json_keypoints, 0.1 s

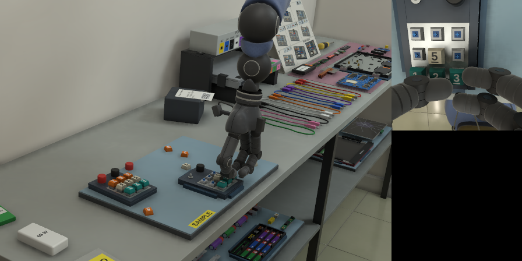R 553 79 48, 2 12 -99, -9 -99 -12, 4, tips 0 -16 159, 15 15 161, -15 6 159. Base. Camera 38 1236 654, 44 -82 -37, -86 -50 7
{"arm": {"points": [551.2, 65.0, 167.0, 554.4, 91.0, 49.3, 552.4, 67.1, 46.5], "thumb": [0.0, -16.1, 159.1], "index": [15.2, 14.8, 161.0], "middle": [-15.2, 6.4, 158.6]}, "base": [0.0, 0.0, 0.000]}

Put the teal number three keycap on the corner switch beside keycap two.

{"arm": {"points": [551.3, 65.0, 166.9, 554.3, 88.8, 48.9, 552.6, 69.1, 46.5], "thumb": [0.0, -14.1, 158.2], "index": [15.2, 11.3, 159.5], "middle": [-15.2, 6.3, 158.6]}}
